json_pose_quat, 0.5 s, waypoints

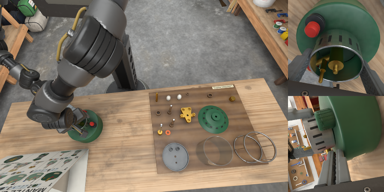R 472 -19 85, 35 89 -30, -11 -27 -95, 3. L 530 34 107, -18 -22 -96, 75 -66 1, 82. Base. Camera 651 413 735, -43 -13 -89, -17 98 -6
{"right": {"position": [0.472, -0.019, 0.085], "rotation": [0.583, -0.791, 0.150, -0.107], "gripper": 0.003}, "left": {"position": [0.530, 0.034, 0.107], "rotation": [0.063, 0.901, 0.409, -0.127], "gripper": 0.082}, "base": [0.000, 0.000, 0.000]}

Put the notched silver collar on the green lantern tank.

{"right": {"position": [0.474, -0.020, 0.082], "rotation": [0.579, -0.794, 0.151, -0.110], "gripper": 0.007}, "left": {"position": [0.531, 0.034, 0.102], "gripper": 0.093}}
